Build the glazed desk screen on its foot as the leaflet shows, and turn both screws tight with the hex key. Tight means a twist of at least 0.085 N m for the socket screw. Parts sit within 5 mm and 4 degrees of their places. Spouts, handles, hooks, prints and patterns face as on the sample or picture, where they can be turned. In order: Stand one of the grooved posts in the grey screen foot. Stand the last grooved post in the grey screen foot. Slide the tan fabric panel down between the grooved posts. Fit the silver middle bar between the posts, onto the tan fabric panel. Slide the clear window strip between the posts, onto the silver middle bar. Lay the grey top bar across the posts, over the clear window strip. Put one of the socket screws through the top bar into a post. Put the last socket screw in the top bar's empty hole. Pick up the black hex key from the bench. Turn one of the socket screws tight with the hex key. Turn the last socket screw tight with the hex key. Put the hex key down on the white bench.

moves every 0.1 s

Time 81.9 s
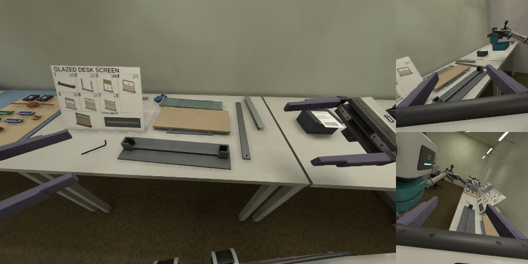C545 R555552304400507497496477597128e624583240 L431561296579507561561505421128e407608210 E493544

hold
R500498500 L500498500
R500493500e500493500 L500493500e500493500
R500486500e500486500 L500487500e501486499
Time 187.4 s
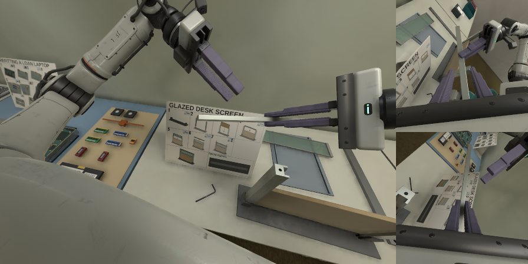C550 R545563314434559547501438579011e625507218 L523550322570553453519422440044e418552322 E521550

E476500
E445500
E411500
E385500
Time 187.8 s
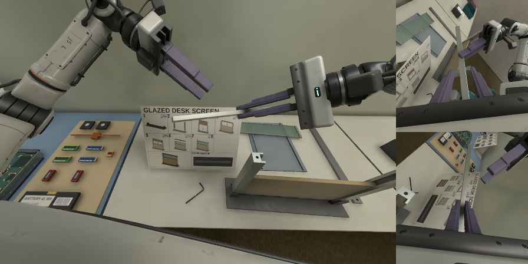C550 R523563322424559528481438576011e624507250 L500550325580553473534422447044e398552298 E507550

E373500
E377500
E396500
E428500
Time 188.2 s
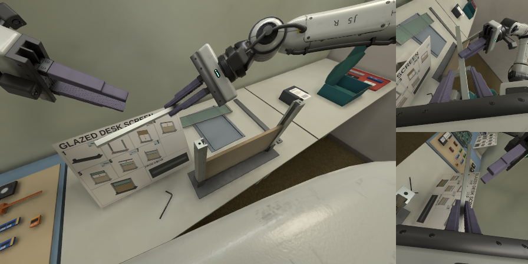C550 R480563323420559491448438559011e603507305 L458550314584553512554422468044e379552245 E480550

hold
hold
hold
hold
hold
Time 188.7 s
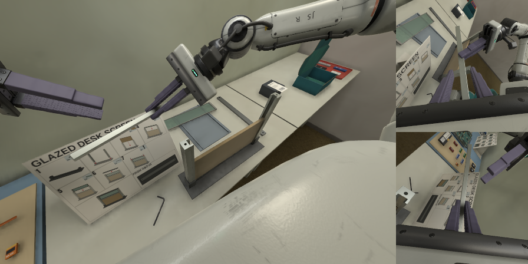C550 R468563319422559480441438552011e592507318 L447550308581553523558422476044e379552229 E472550

hold
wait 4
R507499501499501498500 L495501497500498502500
R515499502497502496500 L488502494501496504500
R527498503496504493500 L478504490502494508500
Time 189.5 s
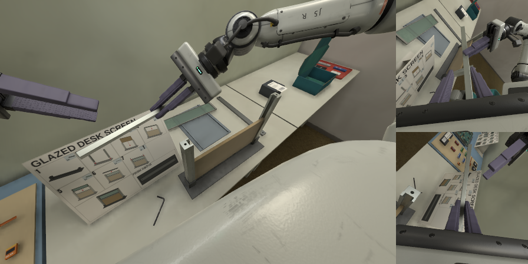C550 R472563320424562480439443555011e594507316 L443551306578557527562425477044e377551226 E472550

R538497505494505490500 L470506486503492511500
R545497506493506488500 L464506483503490513500
R549497507492506487500 L462506482503489514500
R550496507491506487500 L461506482503490514500
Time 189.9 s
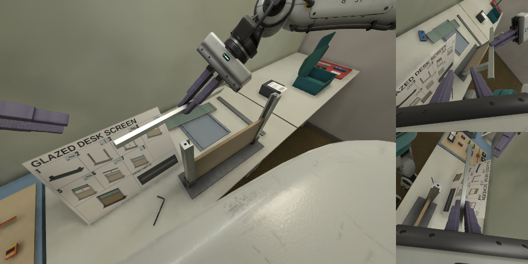C550 R492562323434572479436461566011e605508309 L427553299560569541579440485044e373547211 E472550

R550497507491507486500 L461507482503490514500
R550497507492507486500 L461507481502489514500
R551496507492507486500 L461506481502489514500
R551497507492507486500 L460505481503489514500
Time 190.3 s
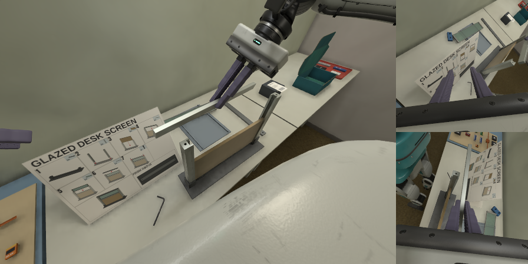C550 R515560326447581476438483577011e613512302 L410556291536577553591459497044e372543194 E472550

R549498506492506486500 L460505481503489514500
R541501505493505488500e507509496 L460505481503490514500
R532506504494504491500 L460505481503490514500
R520512502496502494500 L460504481503489514500
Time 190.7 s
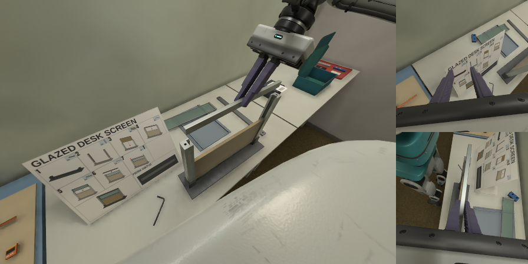C550 R530561327457586471443498582011e616516300 L394558283513579560597477509044e375538176 E472550

R510515501499501497500 L460504480503489513500
R503513500 L462504481503490513500
R500509500 L466503482502491512500
L474502487502493509500
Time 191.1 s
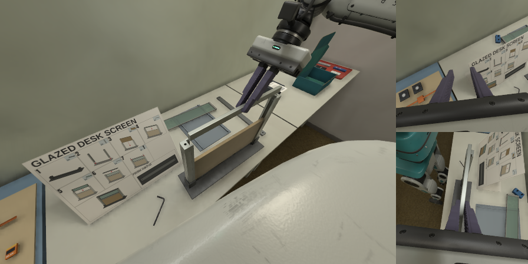C550 R532567328459586471443501582011e617519300 L376560274486576563597497525044e382532161 E472550

R500501500 L484502492501495505500
L492501496
L498500498500499501500
hold
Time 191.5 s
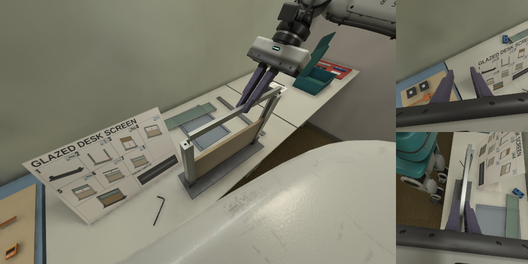C550 R532567328459586471443501582011e617519300 L373560272481575563596500528044e384530157 E472550

hold
hold
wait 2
R500501501
R499504501
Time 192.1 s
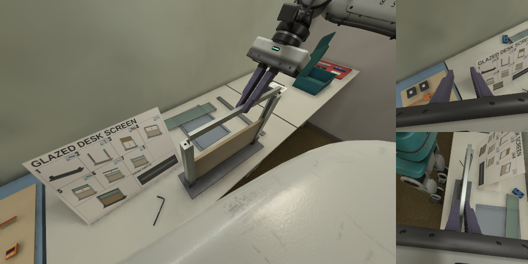C550 R532568328459586471443501582011e617519300 L373560272481575563596500528044e384530157 E472550

R499507501499501500500
R499509501
R499510501
R499512501
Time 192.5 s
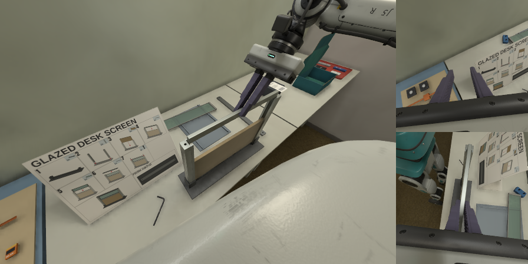C550 R532571328459586471444501583011e617520300 L373560272481575563596500528044e384530157 E472550

R500518501
R500525500
R500532500
R500536500
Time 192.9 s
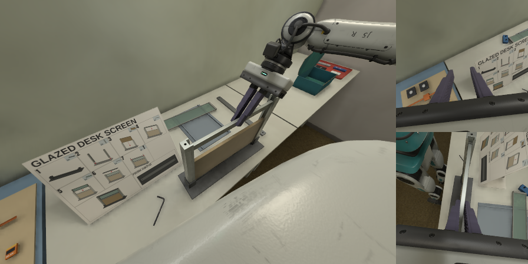C550 R531585328459586470444502583011e617523301 L373560272481575563596500528044e384530157 E472550

R501536500
R500533500
R500525500
R500517501
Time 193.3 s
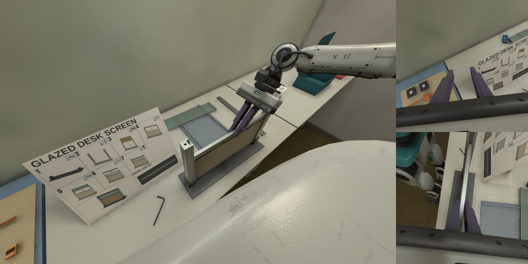C550 R532598328459586471444501583011e617525302 L373560272481575563596500528044e384530157 E472550

R500510501
R500505500
R500502500
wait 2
R500502499500500500523
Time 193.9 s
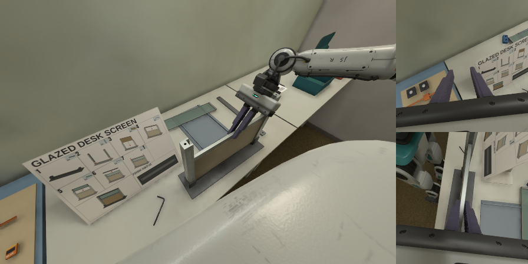C550 R532600329459586471444501583011e617525303 L373560272481575563596500528044e384530157 E472550

hold
hold
hold
hold
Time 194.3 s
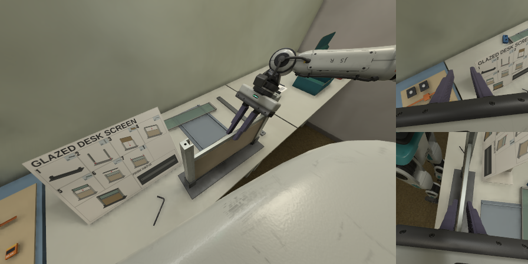C550 R531600328459586471444501583034e617525302 L373560272481575563596500528044e384530157 E472550

hold
hold
hold
R502495501
R503490502
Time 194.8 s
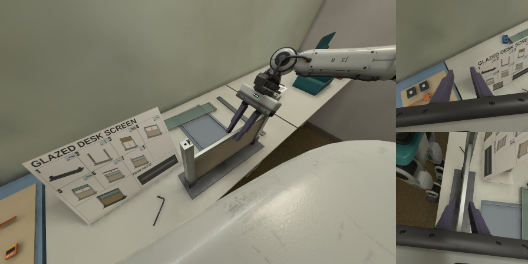C550 R532599328459586471444501583034e617525302 L373560272481575563596500528044e384530157 E472550

R505482504
R508475506
R509470507
R509468506
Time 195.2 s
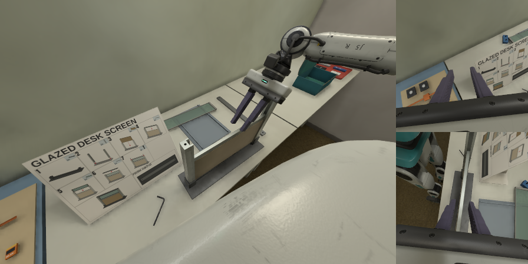C550 R535587331458586471444501583034e619526300 L373560272481575563596500528044e384530157 E472550

R508467505
R507465504
R505464503
R503466502e497487500
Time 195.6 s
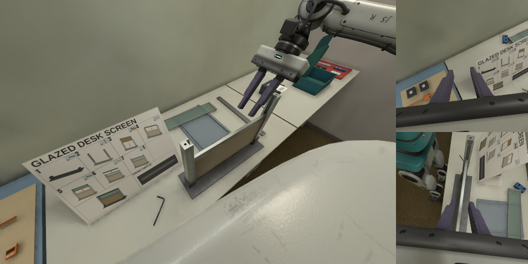C550 R538572333458586471444501583034e619523299 L373560272481575563596500528044e384530157 E472550

R501474501e496490502
R500484500
R500492500
R500498500
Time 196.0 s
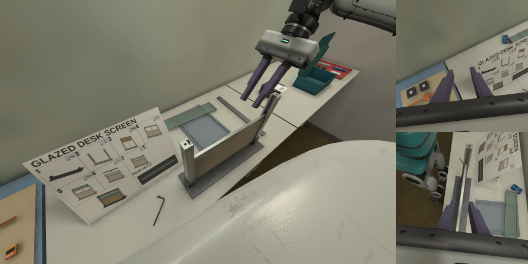C550 R538565333459586471444501583034e618520300 L373560272481575563596500528044e384530157 E472550

hold
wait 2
B499500502
B498500507
B497500512
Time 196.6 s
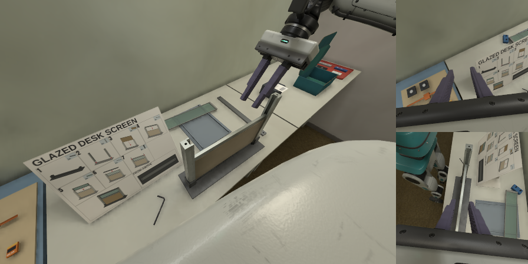C550 R538565333459586471444501583034e618520299 L373560272481575563596500528044e384530157 E472550

B496500516
B494500521
B493500526
L499500499 B492500530
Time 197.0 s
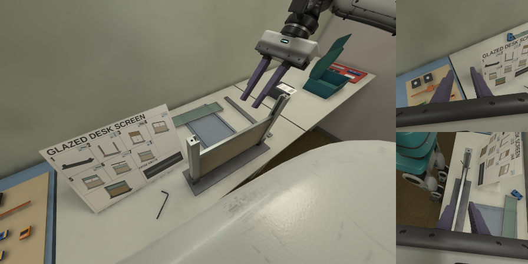C550 R538565333459586471444501583034e618520300 L373560272481575563596500528044e384530157 E472550

R499500500 B491500535
B489499539
B488499543
B487499547
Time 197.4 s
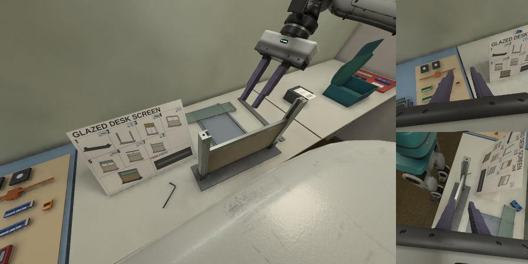C550 R538565333459586471444501583034e617520300 L373560272481575563596500528044e384530157 E472550

B487500551
L500500499 B486500555
B484499559
B483499562
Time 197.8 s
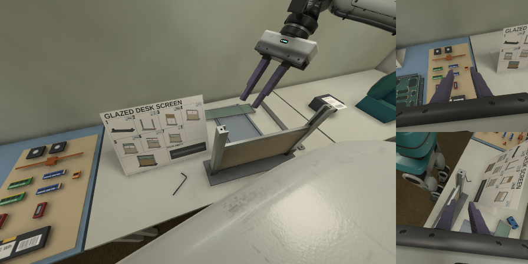C550 R538565333459586471444501583034e616520301 L373560272481575563596500528044e387530153 E472550

R500499500 B483499565
B482499568
B481498571
R500500499500500500500 B480498573
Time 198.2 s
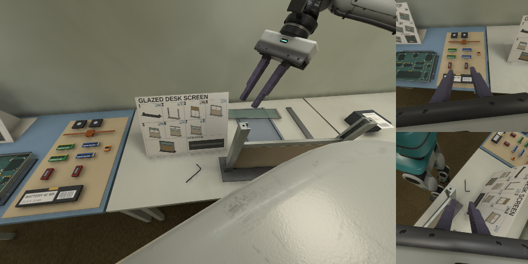C550 R538565333459586471444501583034e617519300 L373560272481575563596500528044e385530157 E472550

B480499575
B479499577
B479498580
B479498581
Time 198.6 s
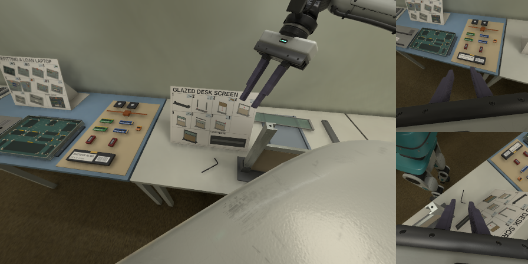C550 R538565333459586470444502583034e617519300 L373560272481575563596500528044e385530157 E472550

B478499582
B478499583
L499500499 B477498584
B477498585
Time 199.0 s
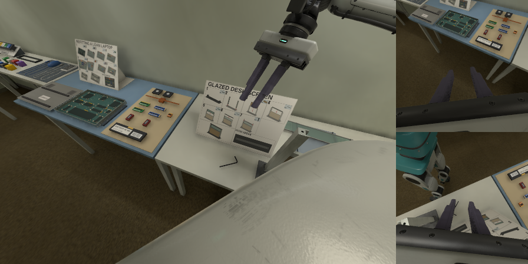C550 R538565333459586470444502583034e617519300 L373560272481575563596500528044e385530157 E472550

B477498585
B478498584
B478498584
B478498584
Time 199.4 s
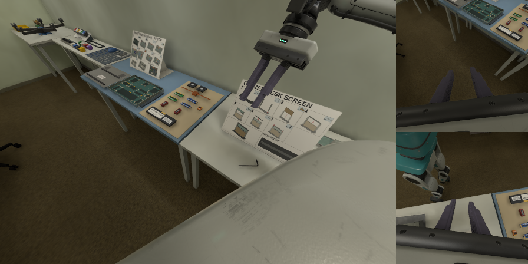C550 R538565333459586470444502583034e617519300 L373560272481575563596500528044e385530157 E472550

B478498583
B478499582
B478499580
B479499578
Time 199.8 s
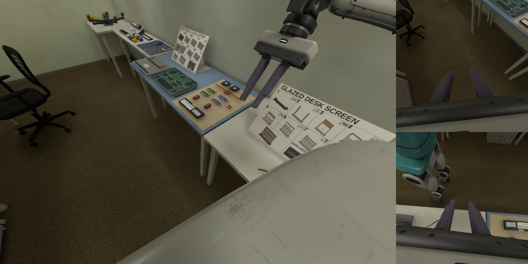C550 R538565333459586470444502583034e617519300 L373560272481575563596500528044e385530157 E472550

B480498577
B480498575
B481499572
B482499569
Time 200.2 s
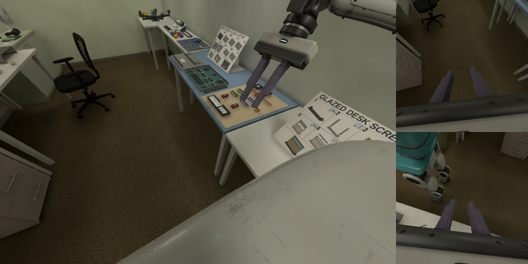C550 R538565333459586470444502583034e617519300 L373560272481575564596500528044e385530157 E472550

B482499566
L501500501 B483499564
B484499561
B485499557
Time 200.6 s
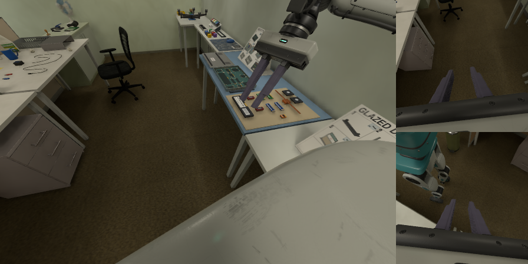C550 R538565333459586471444501583034e617519300 L373560272481575564596500528044e385530157 E472550

B486499553
B487500549
B488500545
B489500541
